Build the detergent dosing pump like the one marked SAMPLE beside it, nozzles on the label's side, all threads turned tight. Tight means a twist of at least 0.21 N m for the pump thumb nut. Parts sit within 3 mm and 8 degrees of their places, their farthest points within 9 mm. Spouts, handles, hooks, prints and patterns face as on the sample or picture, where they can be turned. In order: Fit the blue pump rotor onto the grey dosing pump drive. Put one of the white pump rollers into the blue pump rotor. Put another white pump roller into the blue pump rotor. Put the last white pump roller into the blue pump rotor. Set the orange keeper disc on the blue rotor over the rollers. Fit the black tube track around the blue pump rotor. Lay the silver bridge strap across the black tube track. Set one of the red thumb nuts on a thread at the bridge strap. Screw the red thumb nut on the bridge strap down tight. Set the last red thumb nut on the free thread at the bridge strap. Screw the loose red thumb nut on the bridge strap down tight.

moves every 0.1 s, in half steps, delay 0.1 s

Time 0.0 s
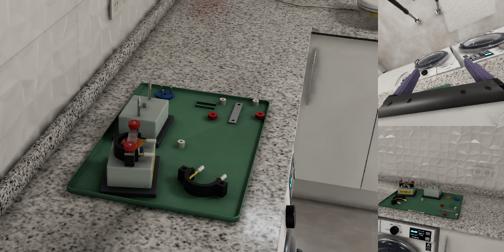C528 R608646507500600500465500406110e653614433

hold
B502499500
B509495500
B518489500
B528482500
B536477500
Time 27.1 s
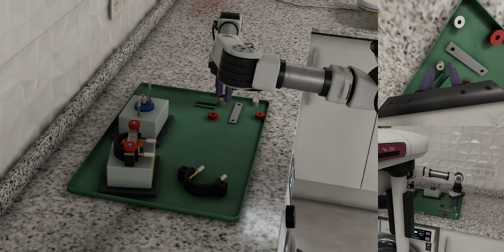C528 R536705678500600500557500418033e536640588

R500516500
hold
hold
R500498500500500500467
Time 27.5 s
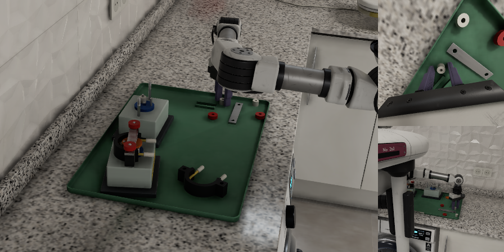C528 R536708678500600500557500418033e536642588

hold
hold
hold
hold
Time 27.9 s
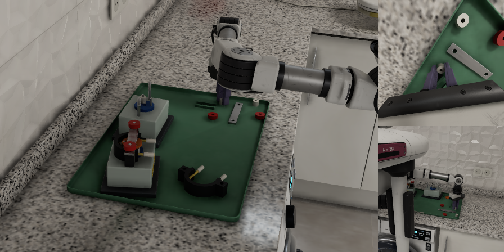C528 R536708678500600500557500418018e536642588

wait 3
R499488498
R495474495
R476456480
R454446463
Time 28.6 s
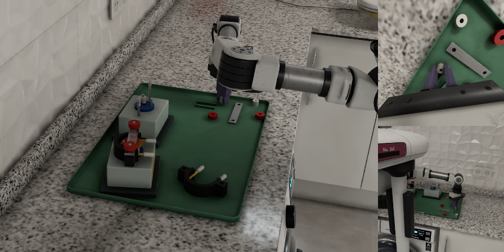C528 R536706678500600500557500418018e536641588

R434442448
R423448438
R417452434
R417458432
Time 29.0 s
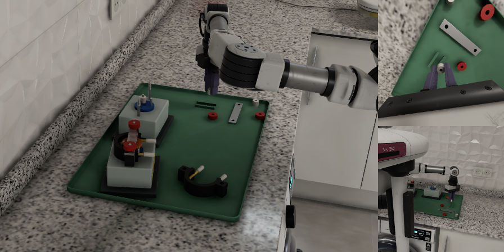C528 R524695668500600501557501418018e537636579

R415460432
R414462430
R414464430
R414466430
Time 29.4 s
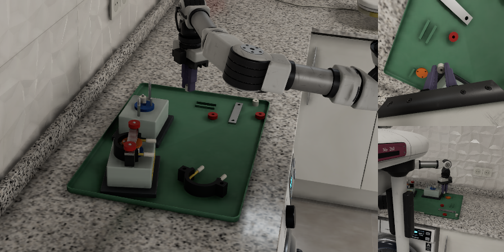C528 R507686654500600501557500418018e539633570

R414468430
R415470432
R426478442
R439486451
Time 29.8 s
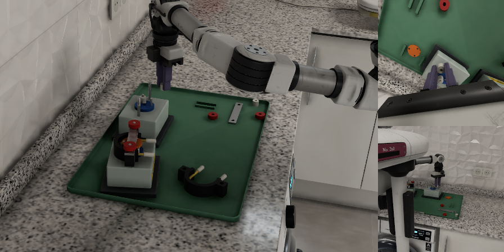C528 R490680640500600501557500418018e540631566

R449494458
R457500464500498500500
R468512476
R481520484
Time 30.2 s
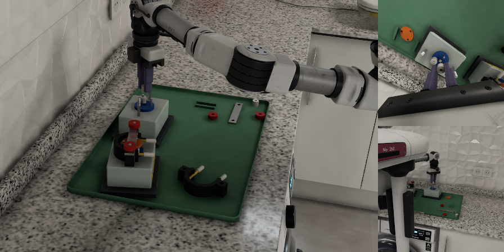C528 R479678631500600501557500418018e540631566

R492514494
R498506499
hold
hold
hold
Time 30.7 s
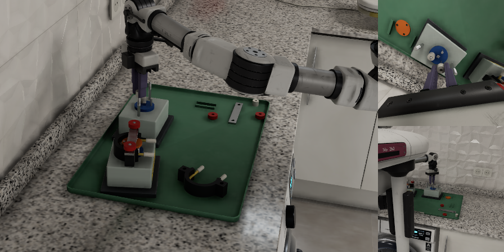C528 R476681629500600501557500418018e540633566

hold
R502504499
R502508499
R500508500
R500508500
R500510500
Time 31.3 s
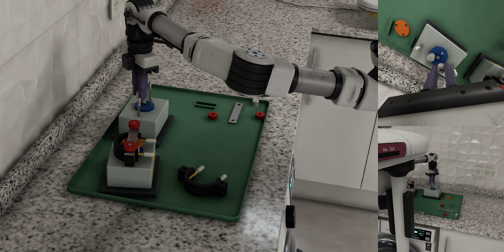C528 R477682629500600501557500418018e540633565

R502512499
R500512500501500502500
R500510500
R500510500500500500500
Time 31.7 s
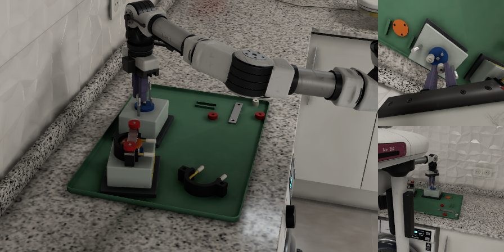C528 R477684629500600501557501418018e540634565

R500510500
R500512500
R500512500
R500510500
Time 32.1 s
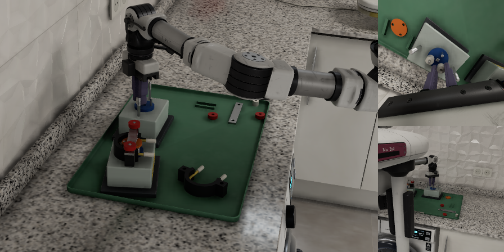C528 R477686629500600501557501418018e540635565

R500510500
R500512500
R500510500
hold
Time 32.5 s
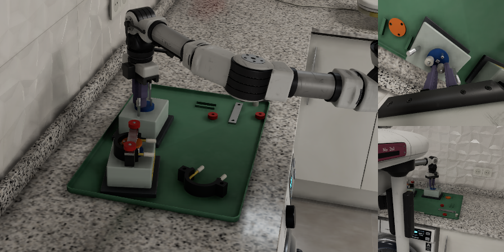C528 R477688629500600501557501418018e539636564

hold
R500502500500500500510
R500502500500500500509
hold
R500502500
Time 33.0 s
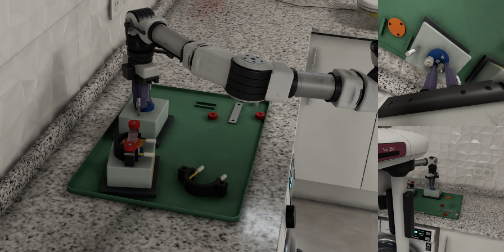C528 R477689629500600501557501418026e539636564

hold
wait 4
R500486500
R505472503
R525454514500494500500
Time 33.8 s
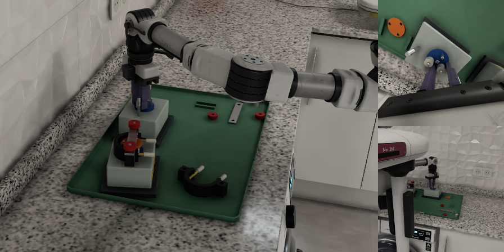C528 R477688629500600501557501418027e539636564

R549448528500486500506
R574458542500480500500
R592478554500476500500
R601494559500474500500
